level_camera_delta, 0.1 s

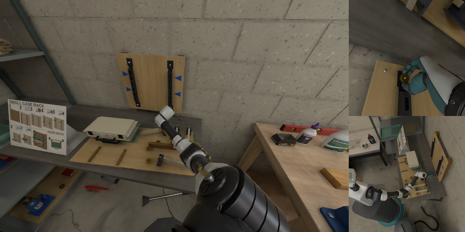R -26 511 781, 18 0 98, -38 92 7, 20, tips 11 29 124, 26 65 125, 7 65 125, -10 40 59, -21 39 54. Base. Head -51 36. Camera 632, 1 60 80, 100 -2 0

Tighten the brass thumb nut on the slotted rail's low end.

R500500500504500519485t509538482i495481493m498483492r500501498l500501499 B500500500 E500500
